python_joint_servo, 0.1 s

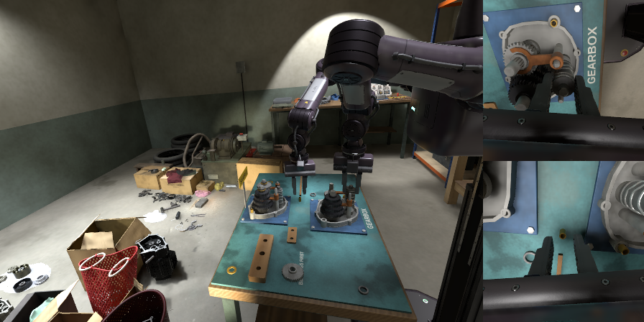R joints 99 18 -123 93 -59 7 64, 475 -76 47, 0 0 -100, 98 18 0, 26. L joints 108 10 -114 123 -63 3 100, 305 9 106, 0 0 -100, -98 17 0, 27. Torso joints 761. Base. Camera 439 776 508, 27 -90 -35, -96 -25 -10
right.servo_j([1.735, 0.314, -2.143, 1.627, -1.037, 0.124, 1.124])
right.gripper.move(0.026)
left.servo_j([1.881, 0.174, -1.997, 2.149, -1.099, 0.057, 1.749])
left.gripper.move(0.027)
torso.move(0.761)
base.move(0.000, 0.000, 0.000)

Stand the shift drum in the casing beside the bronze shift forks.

right.servo_j([1.719, 0.302, -2.150, 1.614, -1.032, 0.110, 1.124])
right.gripper.move(0.021)
left.servo_j([1.875, 0.172, -2.001, 2.146, -1.097, 0.051, 1.747])
left.gripper.move(0.018)
